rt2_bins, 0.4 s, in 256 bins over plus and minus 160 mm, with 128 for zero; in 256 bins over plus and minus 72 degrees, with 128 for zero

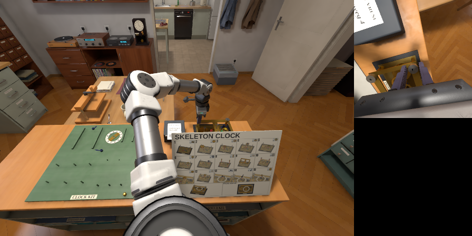R 811 -148 80, 1 0 -100, 100 -5 1, 31. Base. Camera 251 -2 662, 70 -2 -71, -3 -100 0

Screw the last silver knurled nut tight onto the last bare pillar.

0 128 128 128 128 128 161 182 128 128 128
